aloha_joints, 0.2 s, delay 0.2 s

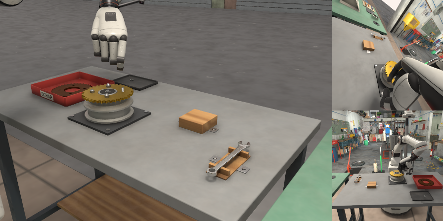R joints -16 46 51 -77 144 84, 669 84 117, 2 5 -100, -61 -79 -5, 11, tips 25 44 155, 25 90 157, 9 61 105, -14 57 94, -30 55 84. Torso joints 409. Base. Camera 18 -751 409, 66 64 -39, 69 -73 -1
[-0.277, 0.803, 0.890, -1.346, 2.507, 1.462, 0.08, 0.025, 0.044, 0.155, 0.025, 0.090, 0.157, 0.009, 0.061, 0.105, -0.014, 0.057, 0.094, -0.030, 0.055, 0.084, 0.409, 0.000, 0.000, 0.000]

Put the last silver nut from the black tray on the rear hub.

[-0.390, 0.824, 0.862, -1.267, 2.002, 1.208, 0.08, 0.025, 0.044, 0.155, 0.025, 0.090, 0.157, 0.009, 0.062, 0.105, -0.014, 0.057, 0.094, -0.030, 0.056, 0.084, 0.409, 0.000, 0.000, 0.000]
